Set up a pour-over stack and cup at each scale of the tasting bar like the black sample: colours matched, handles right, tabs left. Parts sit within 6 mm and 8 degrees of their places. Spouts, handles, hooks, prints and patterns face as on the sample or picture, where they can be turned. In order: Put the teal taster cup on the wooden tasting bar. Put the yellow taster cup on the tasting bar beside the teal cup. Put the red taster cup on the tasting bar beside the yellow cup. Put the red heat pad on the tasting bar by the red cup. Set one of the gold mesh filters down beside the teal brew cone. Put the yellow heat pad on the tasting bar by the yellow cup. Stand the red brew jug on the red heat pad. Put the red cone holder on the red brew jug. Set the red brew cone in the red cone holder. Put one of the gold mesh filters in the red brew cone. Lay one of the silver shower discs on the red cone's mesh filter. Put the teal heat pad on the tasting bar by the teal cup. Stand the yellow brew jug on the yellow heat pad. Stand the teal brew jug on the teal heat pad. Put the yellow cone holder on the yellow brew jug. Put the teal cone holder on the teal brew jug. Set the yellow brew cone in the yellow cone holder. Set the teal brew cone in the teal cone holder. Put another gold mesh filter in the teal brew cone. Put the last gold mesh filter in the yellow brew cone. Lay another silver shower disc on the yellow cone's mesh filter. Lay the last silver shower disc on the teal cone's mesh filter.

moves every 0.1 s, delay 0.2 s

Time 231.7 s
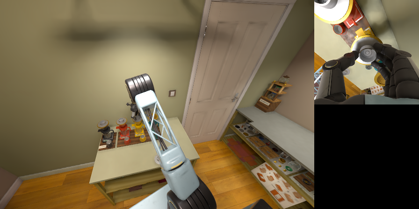C535 R448687455500600500539500592050t500465676i530527677m500539679r470527677e480558361

R502475497t500492500i500511501m500507500r500511501
R511471485500501501500t500492500i500512501r500512501
R522478472500502501500
R530494461500503500500i500505500m500500499r500505500
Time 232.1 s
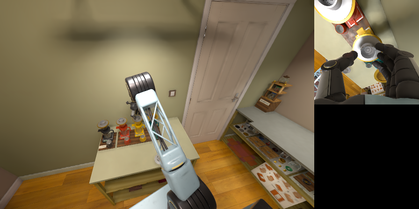C535 R449680453500600500539500592062t500459676i530536678m500544679r470536678e482553357

R531508457500504499500m500498499
R531519457499505499500m500497499
R531523459499505500500
R531525459499505500500m500498500
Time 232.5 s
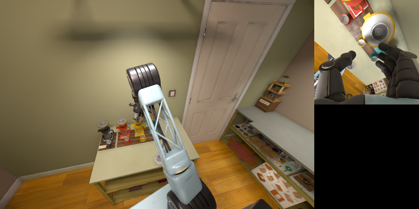C535 R461681436500600501544499590063t500457676i530541678m500543678r470541678e488541348

R530526459499505500500
R529526460500505499500
R530527460500505499500
R530527460499505500500
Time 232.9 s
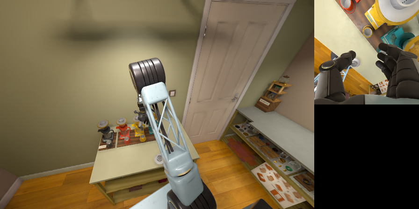C535 R474692420500600501550500587062t500456676i530541678m500542678r470541678e492536344

R529527459499505500500
R530527460499505500500
R529528460500505500500
R529529461500505500500
